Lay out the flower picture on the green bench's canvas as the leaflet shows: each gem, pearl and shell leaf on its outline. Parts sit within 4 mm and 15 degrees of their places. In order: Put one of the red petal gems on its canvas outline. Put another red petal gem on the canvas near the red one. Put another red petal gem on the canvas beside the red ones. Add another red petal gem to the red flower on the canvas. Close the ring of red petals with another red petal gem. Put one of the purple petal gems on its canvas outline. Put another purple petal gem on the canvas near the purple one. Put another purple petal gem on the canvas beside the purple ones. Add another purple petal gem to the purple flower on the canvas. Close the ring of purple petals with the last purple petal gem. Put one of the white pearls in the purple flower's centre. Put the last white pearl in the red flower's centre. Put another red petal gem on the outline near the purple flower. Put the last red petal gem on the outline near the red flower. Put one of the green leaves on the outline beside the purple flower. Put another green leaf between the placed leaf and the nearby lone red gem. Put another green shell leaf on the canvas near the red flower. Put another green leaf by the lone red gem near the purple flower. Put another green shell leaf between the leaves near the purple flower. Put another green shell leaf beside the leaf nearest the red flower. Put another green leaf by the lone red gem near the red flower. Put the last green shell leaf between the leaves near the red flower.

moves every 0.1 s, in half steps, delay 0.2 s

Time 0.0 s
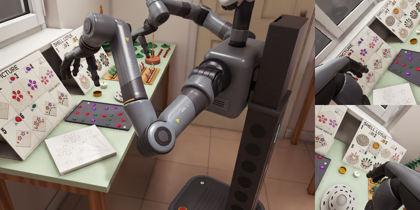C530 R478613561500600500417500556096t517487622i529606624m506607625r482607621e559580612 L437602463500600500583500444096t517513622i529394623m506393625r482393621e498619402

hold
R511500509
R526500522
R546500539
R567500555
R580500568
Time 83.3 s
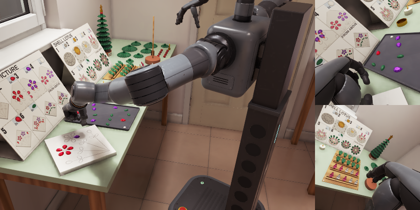C530 R541591616499600500417500556096t517487622i529606623m506607625r482607621e650544593 L421663486505600505575499434009t517472608i526436609m506456574r487460567e492579405

hold
hold
hold
L503502547500480500500t500501500i500498500
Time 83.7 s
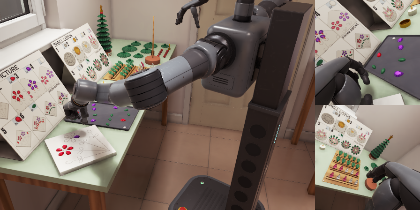C530 R541591616499600500417500556096t517487622i529606623m506607625r482607621e650544593 L421663487505600505576500435009t517472608i526436609m506456575r487460567e491581405

L507502593500458500500
L507498614499450502500
L506498616499450502500
L509506615500450500500e464596603
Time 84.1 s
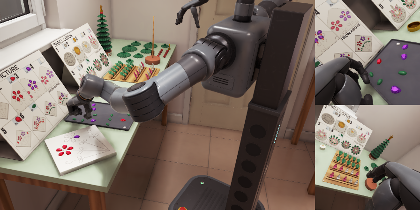C530 R541591616499600500417500556096t517487622i529606623m506607625r482607621e650544593 L422664500504600506587499452010t517472608i526434609m506456575r487460567e490592408

L510516614500450500500e468584620
L508520610499450502500e477572628
L509520601499452502500e484554628
L509520582499458502500
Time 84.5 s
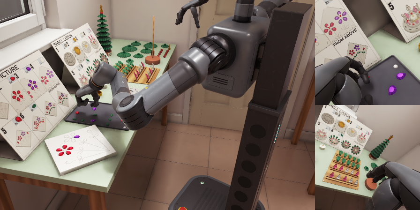C530 R541591616499600500417500556096t517487622i529606623m506607625r482607621e650544593 L423666524502600507599499487011t517473608i526434609m506456575r487460567e482614429

L506518556499468502500
L503510528502484501500
L502504508502494501500
hold
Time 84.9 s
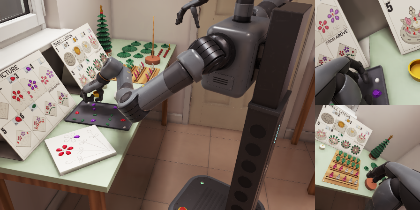C530 R541591617499600500417500556096t517487622i529606623m506607625r482607621e650544593 L424670540499600507599500514011t517473608i526434609m506456575r487460567e480622453

hold
L502514501
L502526501500498500500
L501528498
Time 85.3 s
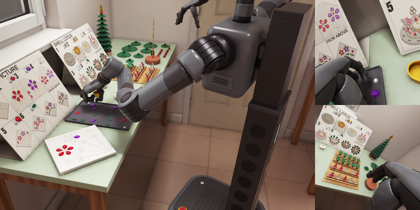C530 R541591616499600500417500556096t517487622i529606623m506607625r482607621e650544593 L424670540499600507599500516011t517473608i526434609m506456575r487460567e481623454

L499520497
L500514500
L500508500
hold
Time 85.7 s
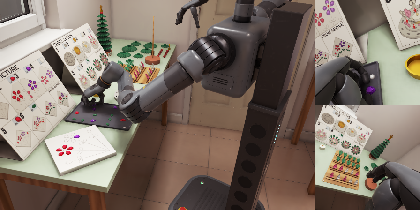C530 R541591616499600500417500556096t517487622i529606623m506607625r482607621e650544593 L425675540499600507599500517011t517473608i526434609m506456575r487460567e482625455

hold
Lt501498500i500503500
Lt500495500i499505500
hold
Li500505500
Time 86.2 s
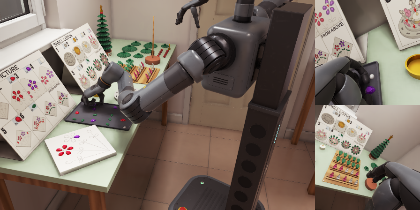C530 R541591616499600500417500556096t517487622i529606623m506607625r482607621e650544593 L424676540498600507599500517009t517472607i526435609m506456575r487460567e482625455

Li499505500
hold
Lt500502500i500501499
Lt501499499i500503498m500500497r500500498
